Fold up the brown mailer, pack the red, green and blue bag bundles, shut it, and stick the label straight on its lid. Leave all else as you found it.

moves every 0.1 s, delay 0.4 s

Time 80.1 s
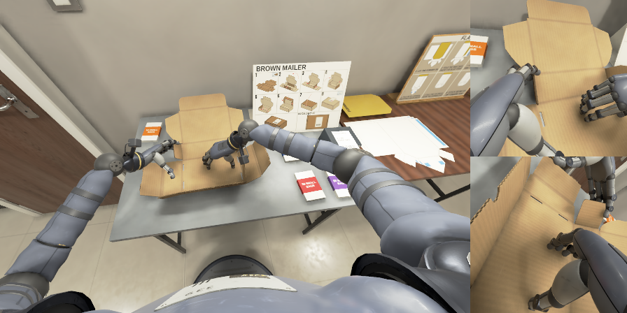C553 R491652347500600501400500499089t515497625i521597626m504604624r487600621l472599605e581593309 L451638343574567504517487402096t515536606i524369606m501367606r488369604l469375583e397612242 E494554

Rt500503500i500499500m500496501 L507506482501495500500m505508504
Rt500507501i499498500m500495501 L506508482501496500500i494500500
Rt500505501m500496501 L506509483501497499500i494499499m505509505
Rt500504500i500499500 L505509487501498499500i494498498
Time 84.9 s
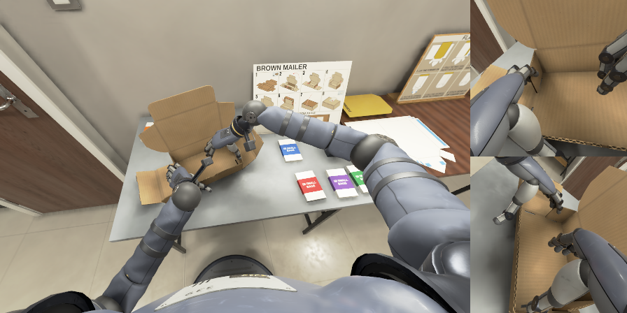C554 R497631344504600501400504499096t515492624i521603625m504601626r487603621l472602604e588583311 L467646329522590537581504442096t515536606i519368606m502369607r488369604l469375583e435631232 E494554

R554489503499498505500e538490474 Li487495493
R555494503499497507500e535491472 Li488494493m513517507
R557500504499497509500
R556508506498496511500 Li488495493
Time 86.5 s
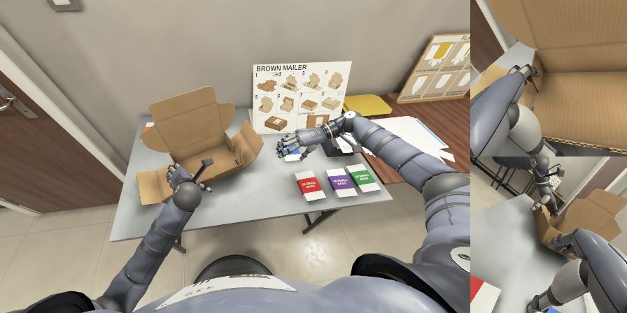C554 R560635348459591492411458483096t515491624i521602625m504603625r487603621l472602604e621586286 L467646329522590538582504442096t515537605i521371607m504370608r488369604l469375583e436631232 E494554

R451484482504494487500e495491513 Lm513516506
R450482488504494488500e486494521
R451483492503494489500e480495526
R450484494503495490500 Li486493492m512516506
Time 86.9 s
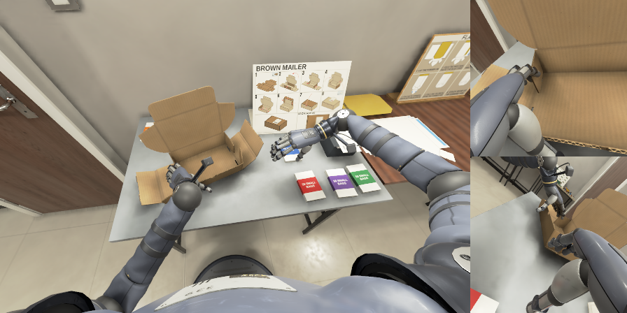C554 R552634343468594493408467478096t515491624i521602625m504603625r487603621l472602604e622584286 L467646329522590538582504442096t515537606i522370607m504370608r488369604l469375583e435631232 E494554

R449485496503496491500
R448489497502496492500 Lt500499500
R447493499502496493500
R448502501502497494500 Lm512515506
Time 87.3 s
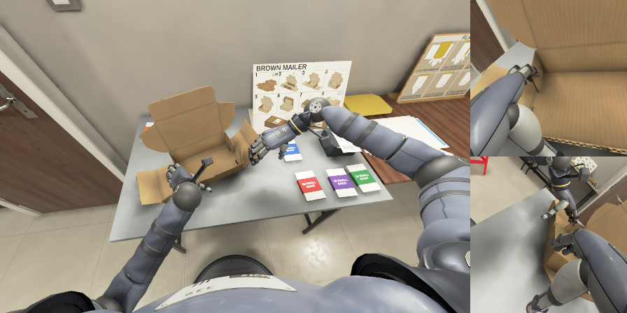C554 R532627338485599496406485469096t515491624i521602625m504603625r487603621l472602604e617581294 L467646329522590537582504442096t515537606i522371607m504370608r488369604l469375583e435631232 E494554

R451512502501498496500e457502521
R459522503
R471531503
R483535502 Li486494492
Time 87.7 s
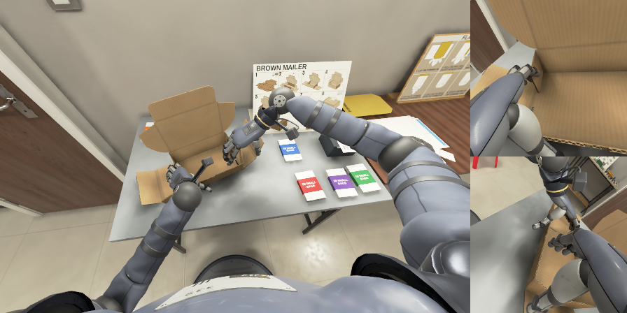C554 R510623337497600499407497463096t515491624i521602625m504603625r487603621l472602604e601580307 L467646329522590537582504442096t515536606i522370607m504370608r488369604l469375583e435631232 E494554

R494535501
R499532500501500500500
R501529500 Lt499500500i485493492
R500523500
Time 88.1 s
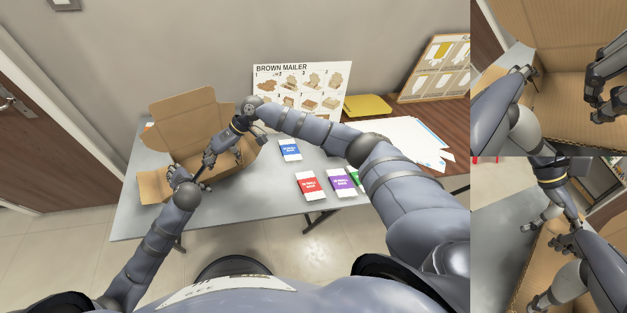C554 R495633338500600499408500462096t515491624i521602625m504603625r487603621l472602604e586583313 L467646329522590538582504442096t515536606i522370607m504370608r488369604l469375583e436631232 E494554

R500518500
R500514500
R500512500 Lt500500501m512514506
R500511501
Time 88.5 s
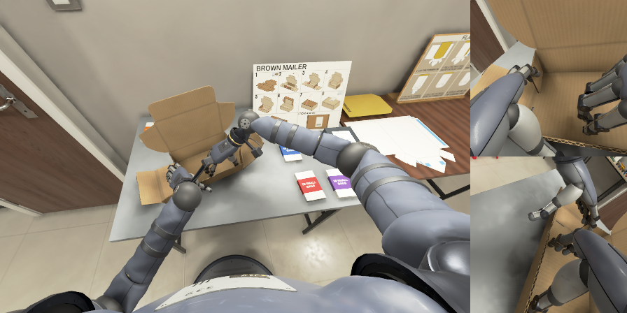C554 R494646338500600500408500462096t515491624i521602625m504603625r487603621l472602604e582589310 L467646329522590537582504442096t515536606i522370607m504370608r488369604l469375583e435631232 E494554

R500510500 L500502501t501500500
R501509499500501500500
R501508498500502499500 L500502500500502498500
R502508495500504498500m499500502 L500502500500504498500i484494492
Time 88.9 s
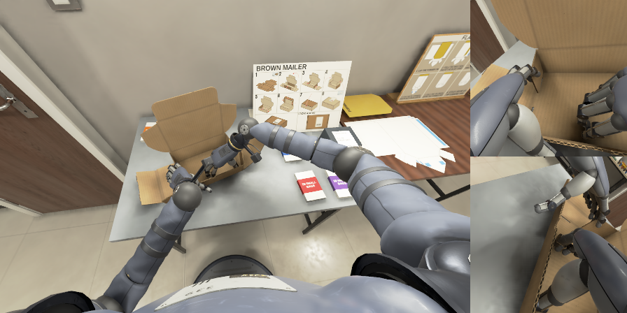C554 R494652338500600500408500462096t515491624i521602625m504603625r487603621l472602604e581592309 L467646329522590537582504442096t514536606i522371607m504370608r488369604l469375583e435631232 E494554

R503508491499506498500e509499498 L500502499500506498500
R504508488499508498500t501501501m500501502e512500496 L501502499499507498500
R504508485499509497500 L502502499499507498500m513515505
R503508483499510497500t504502501 L502503499499507498500i484494491
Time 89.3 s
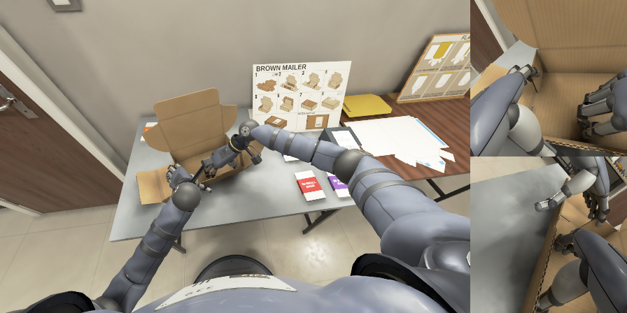C554 R494653338498600501407498463096t514490624i521602625m504602624r487603621l472602604e581593309 L467646329523590537581504441096t515536606i522370607m504369608r488369604l469375583e435631232 E494554

R503508483499510497500t505502501m502502501 L502503499499507497500
R502508483499509497500t506502501 L502504499499505497500
R502508485499508497500t507502501m502502501 L502504499499504497500
R502508487499506497500 L502504499i484493492
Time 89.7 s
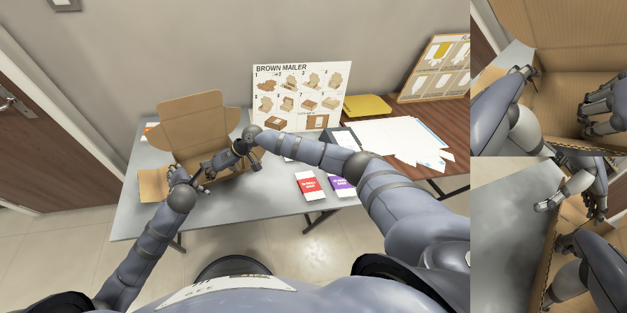C554 R495652334498600501403498475096t512491623i521602625m503601625r487603621l472602604e586593307 L467646328526590535575504434096t515536606i521370607m504369608r488369604l469375583e431630231 E494554

R502508491498505497500t507501501 L502504500498502497500
R501508493t508501501m502501501
Li484494492m513517507
R501508496499500498500t508500500
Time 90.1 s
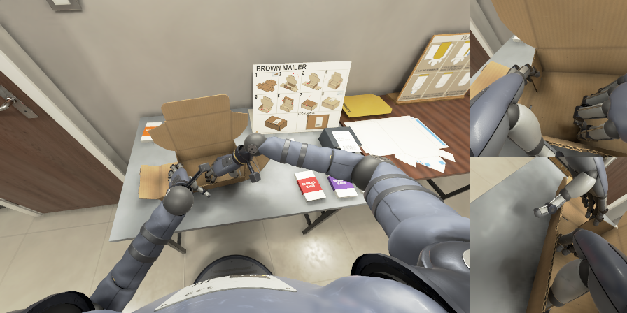C554 R495652329498600501401498488096t512492624i521602625m503602625r487603621l472602604e591594304 L468646327529590533571503430096t515536606i521371607m504369607r488369604l469375583e429630230 E494554

Rt509500500
hold
L500504503498499498500t500500501m513518507
Rm501500501 L501505503498496498500
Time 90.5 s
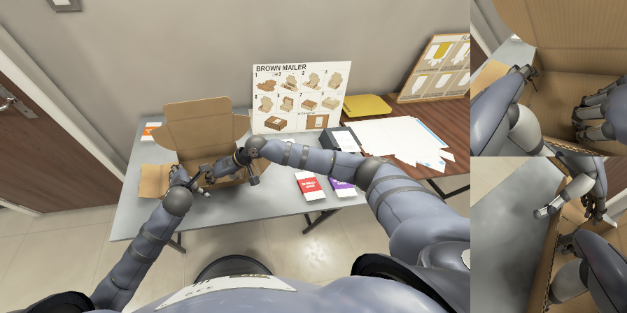C554 R495652328498600501400498491096t513492624i521602625m504603625r487603621l472602604e593594303 L469647326530590532570502429096t515536606i521370607m504368607r488369604l469375583e428630230 E494554

Rt508500500 L502505504498495497500
L502505504498495497500i483495492m513518507
R500504499 L501505504498496497500m512519507
R500496501 Li483494492
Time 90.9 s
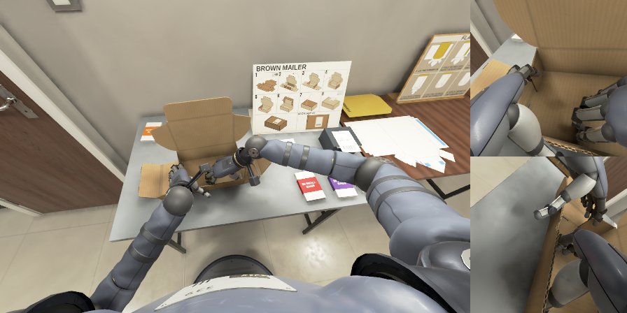C554 R495652328498600501400498491096t515492624i521602625m504603625r487603621l472602604e593595303 L469647327529590532571502430096t514537606i521370607m504369608r488369604l469375583e429630230 E494554

R499486504m501499501 Lt500499500
R498475508m500499500
R499466508m499499499 Lt500500499
R502458507t496499500 Lt501500499i483492491
